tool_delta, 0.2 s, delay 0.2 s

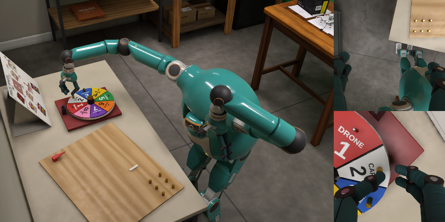R -502 1340 1642, -9 100 -1, -96 -9 28, 15, tips 0 -15 144, 12 17 146, -12 17 147. L 197 1015 955, 0 100 0, -61 0 79, 126, tips 0 75 145, 12 -74 147, -12 -74 147. Base. Camera 1426, 2 67 75, 100 -3 0

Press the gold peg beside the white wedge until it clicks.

R499499512500499500506t500494502i500501500m500500500 L501502500500500500500 B500500500
